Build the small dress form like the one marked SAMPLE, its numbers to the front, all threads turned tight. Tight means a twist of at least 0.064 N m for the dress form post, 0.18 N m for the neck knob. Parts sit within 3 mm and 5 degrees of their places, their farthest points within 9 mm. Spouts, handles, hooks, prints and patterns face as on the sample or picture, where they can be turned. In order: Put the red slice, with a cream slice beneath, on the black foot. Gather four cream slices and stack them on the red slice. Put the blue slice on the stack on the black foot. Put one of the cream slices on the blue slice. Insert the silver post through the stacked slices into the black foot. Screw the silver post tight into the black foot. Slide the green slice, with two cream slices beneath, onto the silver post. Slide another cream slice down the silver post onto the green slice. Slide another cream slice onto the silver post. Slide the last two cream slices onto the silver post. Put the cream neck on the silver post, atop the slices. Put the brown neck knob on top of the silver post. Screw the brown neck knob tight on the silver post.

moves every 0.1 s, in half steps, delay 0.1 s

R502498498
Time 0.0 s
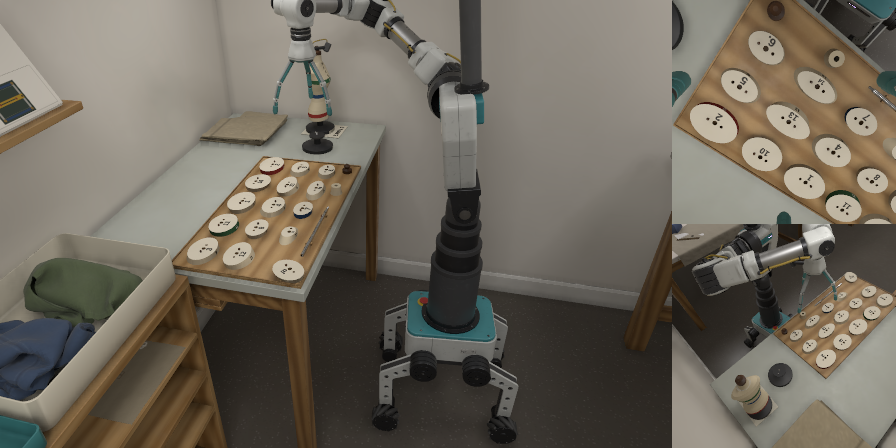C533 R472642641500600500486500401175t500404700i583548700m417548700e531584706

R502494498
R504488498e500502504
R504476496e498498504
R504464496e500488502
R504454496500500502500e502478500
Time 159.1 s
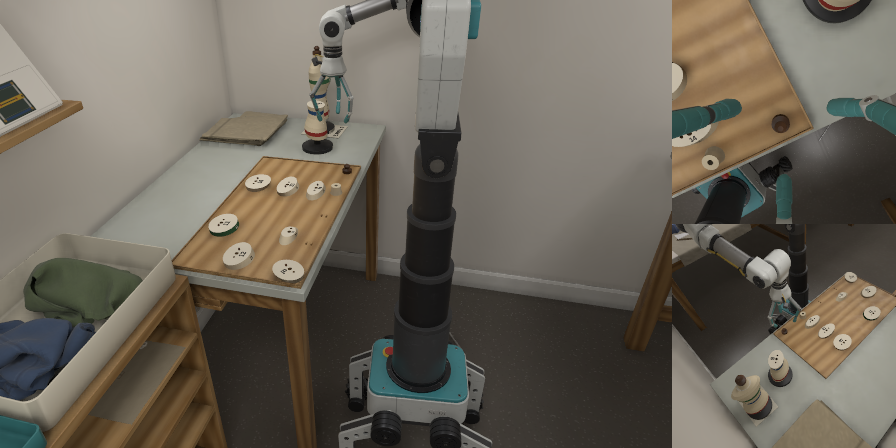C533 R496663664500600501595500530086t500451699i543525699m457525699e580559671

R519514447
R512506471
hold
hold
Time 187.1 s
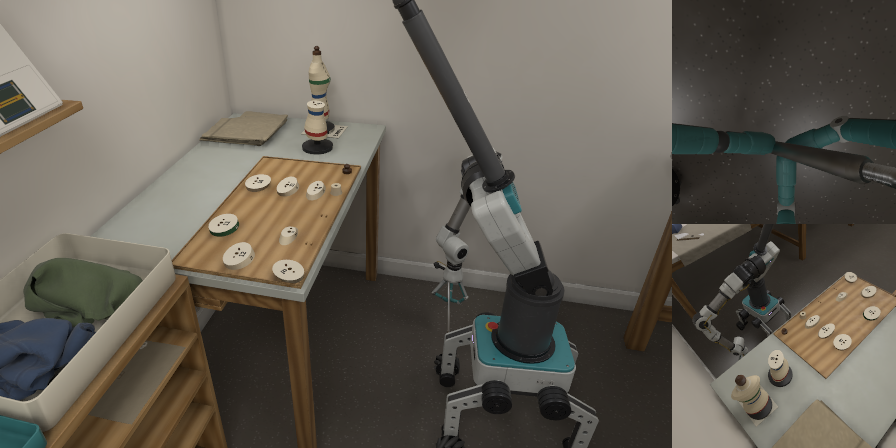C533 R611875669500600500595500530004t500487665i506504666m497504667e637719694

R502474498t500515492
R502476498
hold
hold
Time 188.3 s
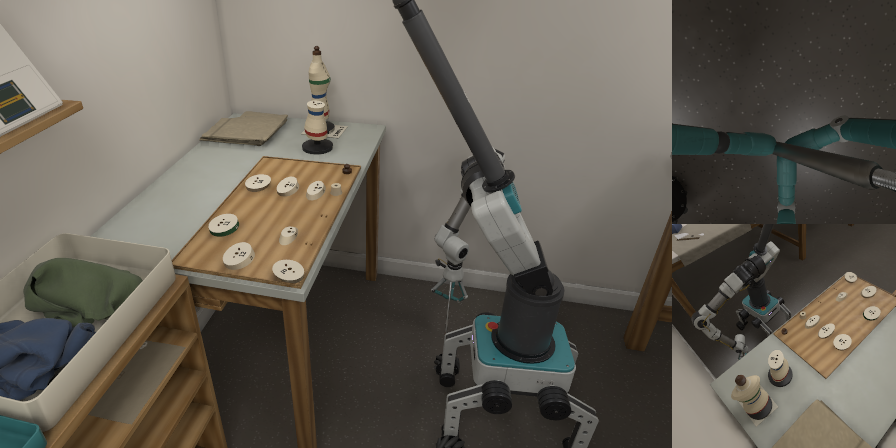C533 R612872669502600508599496515004t500487665i506504666m498504667e640720693

R500498498520532495500t500511495m512487488
R500498498520532493500
R502500498520532493500
R500500500519532491500
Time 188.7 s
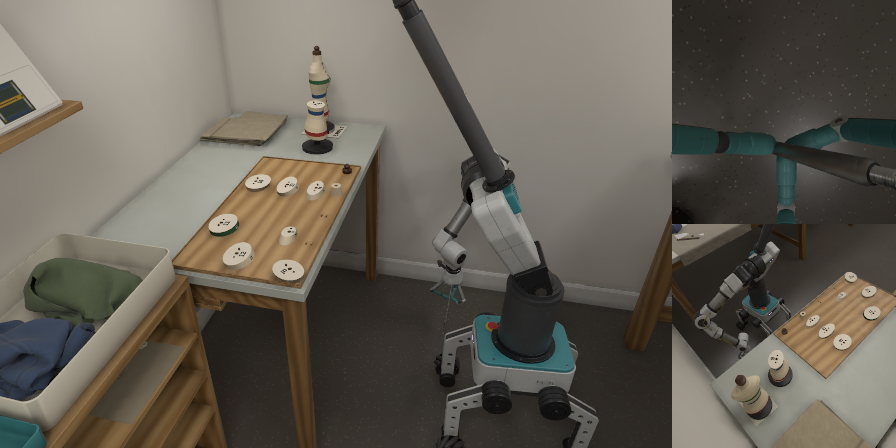C533 R612872670508598518600492496004t500487665i506504666m498504667e644725689

R500500498519532489500
R498500498517532489500t500510495
R498500498517532489500
R500500500517532489500
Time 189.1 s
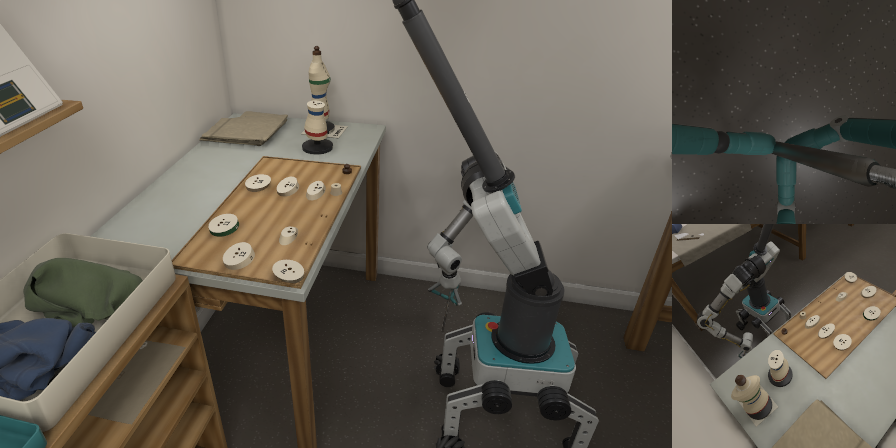C533 R613873670517595525597488480004t500486665i506504666m498503667e645731685

R498500500517532487500
R500500500515530485500
R498500500513530485500
R498500500513530485500
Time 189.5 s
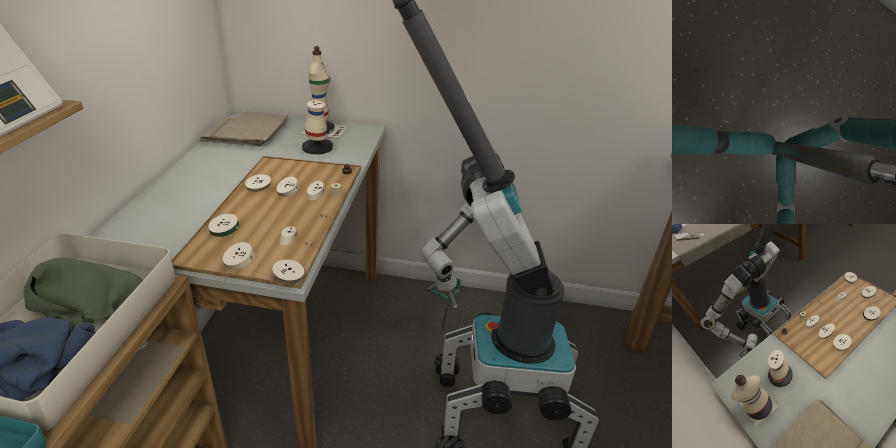C533 R613873671531591529590483460004t500486665i506503666m498503667e644740679

R498500500513530485500
R498500502513528485500
R498500502509524485500
R498500502507520489500
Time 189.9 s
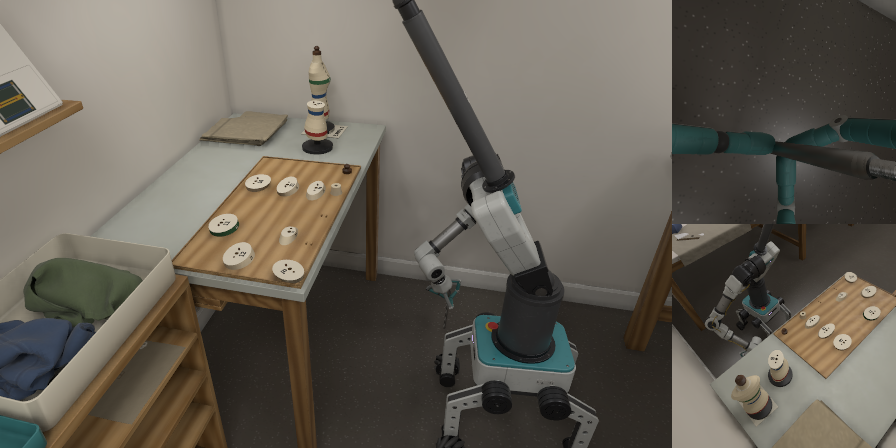C533 R614873671543586529580479445004t500486665i506503666m497503667e641747675

hold
hold
R500498500502502498500
hold
